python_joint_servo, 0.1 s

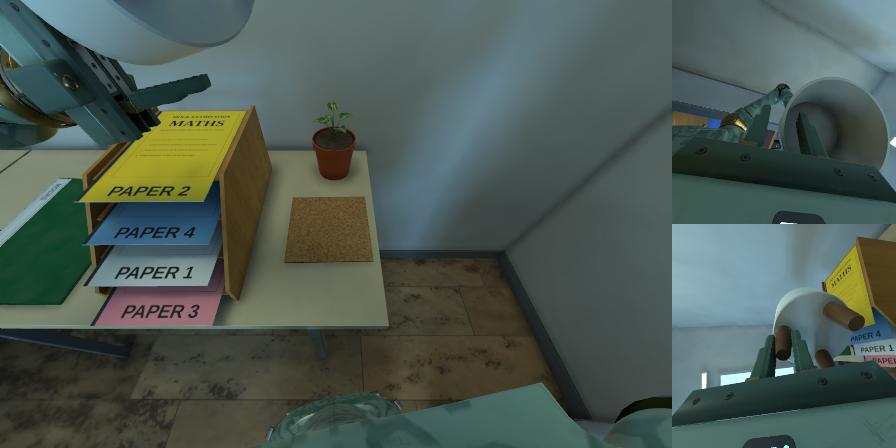R joints 152 33 -75 128 -129 73 133, 411 29 512, 73 65 -20, 4 -33 -94, 22. L joints 97 59 -71 113 -11 50 3, 472 86 385, -11 -98 17, 16 15 97, 37. Torso joints 190. Base. Head -10 53. Camera 209 -12 453, 60 -10 -80, -17 -99 0
right.servo_j([2.651, 0.583, -1.316, 2.235, -2.259, 1.271, 2.321])
right.gripper.move(0.022)
left.servo_j([1.696, 1.034, -1.243, 1.965, -0.196, 0.868, 0.044])
left.gripper.move(0.037)
torso.move(0.190)
base.move(0.000, 0.000, 0.000)
head.move(-0.169, 0.921)

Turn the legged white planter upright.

right.servo_j([2.651, 0.584, -1.315, 2.238, -2.266, 1.271, 2.326])
right.gripper.move(0.000)
left.servo_j([1.696, 1.034, -1.243, 1.970, -0.195, 0.861, 0.046])
